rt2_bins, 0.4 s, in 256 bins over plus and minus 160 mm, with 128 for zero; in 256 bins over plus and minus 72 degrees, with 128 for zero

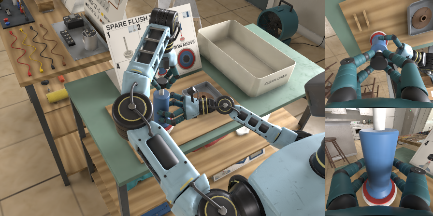R 559 123 915, 43 88 -18, 90 -44 0, 47, tips 19 -31 130, 19 32 131, -19 32 131, -19 -32 130. L 561 127 1042, 0 0 -100, -16 -99 0, 16, tips 19 16 131, 19 -16 130, -19 -16 130, -19 16 131. Base. Camera -114 444 1676, 63 -30 -71, -41 -91 3

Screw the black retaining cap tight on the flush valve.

0 128 128 128 128 128 128 180 128 128 128 128 128 128 128 128 128 128 128 128 128 128 128 128 128 47 253 128 128 128 128 129 128 128 129 128 128 127 127 128 128 128
